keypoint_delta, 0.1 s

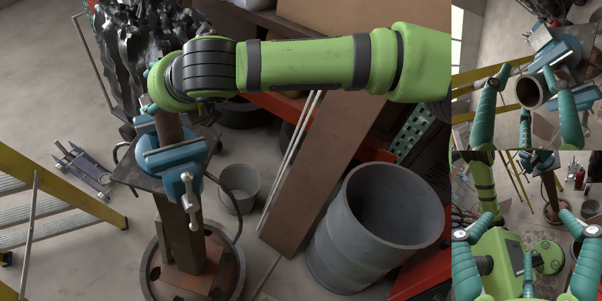R 561 235 311, -84 55 -1, -3 -4 100, 102. L -116 385 424, -45 68 58, 89 37 26, 56. Camera 1764, 1 79 61, 100 -1 0

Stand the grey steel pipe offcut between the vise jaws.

R501500499501500500501500500 L503538495486496496515508504
